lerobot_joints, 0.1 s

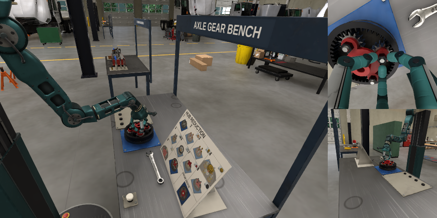R joints -21 14 84 12 -60 162, 490 177 96, 0 0 -100, -80 -60 0, 23, tips 0 -20 151, 17 10 152, -17 10 152. Torso joints 842. Base. Camera 381 -666 708, 26 84 -49, 96 -28 2
{"j1.pos": -20.7, "j2.pos": 13.6, "j3.pos": 84.2, "j4.pos": 12.0, "j5.pos": -59.5, "j6.pos": 161.6, "grip.pos": 16, "thumb_x.pos": 0.0, "thumb_y.pos": -19.7, "thumb_z.pos": 151.4, "index_x.pos": 16.9, "index_y.pos": 9.8, "index_z.pos": 151.7, "middle_x.pos": -17.5, "middle_y.pos": 10.1, "middle_z.pos": 152.0, "t1.pos": 842.5, "forward.pos": 0.0, "left.pos": 0.0, "turn_left.pos": 0.0}

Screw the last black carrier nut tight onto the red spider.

{"j1.pos": -17.3, "j2.pos": 16.1, "j3.pos": 81.2, "j4.pos": 27.3, "j5.pos": -67.5, "j6.pos": 135.3, "grip.pos": 17, "thumb_x.pos": 0.0, "thumb_y.pos": -21.3, "thumb_z.pos": 152.3, "index_x.pos": 17.6, "index_y.pos": 10.0, "index_z.pos": 152.0, "middle_x.pos": -18.7, "middle_y.pos": 10.6, "middle_z.pos": 152.2, "t1.pos": 842.5, "forward.pos": -0.1, "left.pos": 0.0, "turn_left.pos": 0.0}
